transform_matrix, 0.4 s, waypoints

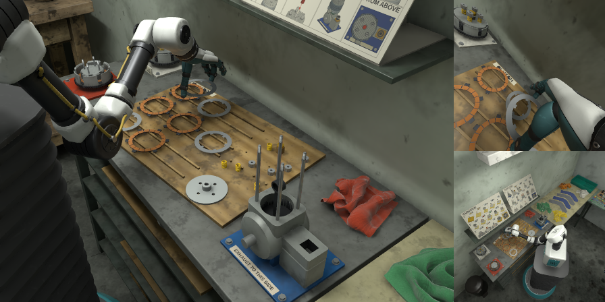R 533 -296 120, 3 -1 -100, 97 -22 3, 96, tips 16 -20 119, 23 110 123, 4 91 125, -15 125 114, -28 111 98. Base. Camera -494 -776 759, 74 29 -61, 36 -93 0
matrix: 0.225 0.974 0.032 0.533 0.974 -0.224 -0.008 -0.296 0.000 0.033 -0.999 0.120; gripper: 0.096; thumb: 0.016 -0.020 0.119; index: 0.023 0.110 0.123; middle: 0.004 0.091 0.125; ring: -0.015 0.125 0.114; little: -0.028 0.111 0.098
base: 0.000 0.000 0.000

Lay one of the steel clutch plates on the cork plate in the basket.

matrix: 0.275 0.960 0.049 0.532 0.961 -0.274 -0.029 -0.277 -0.015 0.055 -0.998 0.118; thumb: 0.015 -0.018 0.120; index: 0.023 0.113 0.121; middle: 0.004 0.087 0.124
base: 0.000 0.000 -0.001
